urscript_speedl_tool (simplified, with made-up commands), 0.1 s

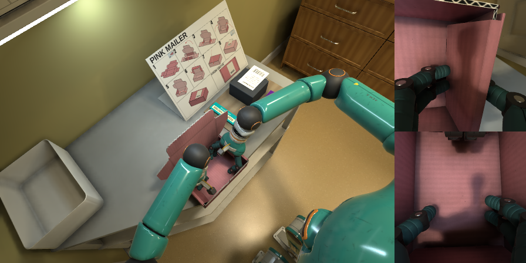R 13 768 270, -36 90 -26, -71 -8 70, 67, tips 0 -42 146, 12 41 147, -12 42 147. L -95 764 173, -16 98 -15, -69 -22 -69, 24, tips 0 20 144, 12 -21 146, -12 -21 146. Base. Camera 792, -9 88 46, 99 10 0

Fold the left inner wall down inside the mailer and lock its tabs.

right: speedl(in_tool([0.000, 0.000, 0.000, 0.00, 0.00, 0.00]), a=5)
right: rq_move(114)
right: set_thumb([0.000, -0.011, 0.000])
right: set_index([0.000, 0.000, 0.000])
right: set_middle([0.000, 0.000, 0.000])
left: speedl(in_tool([0.000, 0.019, 0.005, 0.40, -0.06, -0.02]), a=5)
left: rq_move(239)
left: set_thumb([0.000, -0.015, -0.001])
left: set_index([0.000, 0.011, -0.001])
left: set_middle([0.000, 0.010, 0.000])
set_base([0.000, 0.000, 0.00])
